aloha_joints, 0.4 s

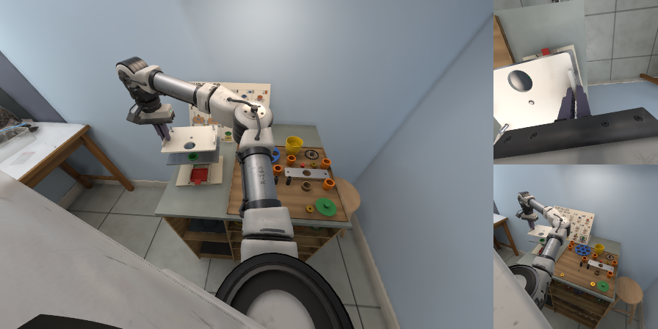R joints -21 102 -84 71 -80 100 -114, 563 514 1010, 0 -2 -100, -47 88 -2, 6. Torso joints 610. Base. Camera 242 33 1400, 61 28 -74, 41 -91 0
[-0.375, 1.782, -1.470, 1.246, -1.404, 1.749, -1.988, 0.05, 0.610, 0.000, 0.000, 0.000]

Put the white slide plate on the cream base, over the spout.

[-0.364, 1.748, -1.495, 1.278, -1.428, 1.715, -1.976, 0.00, 0.610, 0.000, 0.000, 0.000]
